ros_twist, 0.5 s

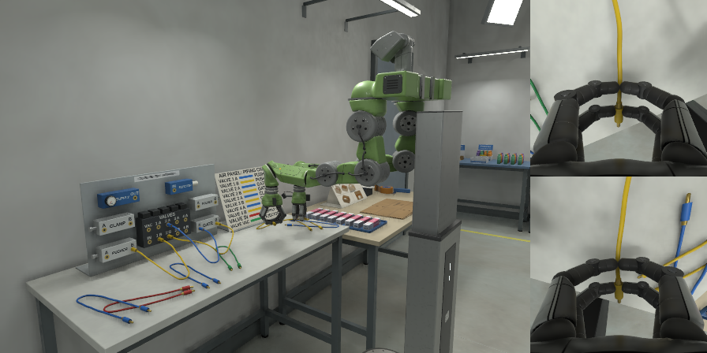R 513 27 70, 1 0 -100, 43 -90 0, 0, tips 18 -8 131, 18 7 131, -18 11 129, -18 -11 130. L 537 208 89, 1 -1 -100, -54 -84 0, 0, tips 19 9 132, 18 -7 132, -18 -10 129, -18 12 129. Base. Camera -522 1435 578, 66 -74 -16, -75 -66 -2

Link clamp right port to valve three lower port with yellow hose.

right_twist: {linear: {x: -0.012, y: 0.055, z: 0.098}, angular: {x: 0.00, y: 0.00, z: 1.36}}
right_gripper: {position: 0.000}
right_thumb: {thumb_x: 0.000, thumb_y: 0.000, thumb_z: 0.000}
right_index: {index_x: 0.000, index_y: 0.000, index_z: 0.000}
right_middle: {middle_x: 0.000, middle_y: 0.000, middle_z: 0.000}
right_ring: {ring_x: 0.000, ring_y: 0.000, ring_z: 0.000}
left_twist: {linear: {x: -0.024, y: 0.073, z: 0.078}, angular: {x: 0.01, y: -0.01, z: -1.21}}
left_gripper: {position: 0.000}
left_thumb: {thumb_x: 0.000, thumb_y: 0.000, thumb_z: 0.000}
left_index: {index_x: 0.000, index_y: 0.000, index_z: 0.000}
left_middle: {middle_x: 0.000, middle_y: 0.000, middle_z: 0.000}
left_ring: {ring_x: 0.000, ring_y: 0.000, ring_z: 0.000}
cmd_vel: {linear: {x: 0.000, y: 0.000}, angular: {z: 0.000}}
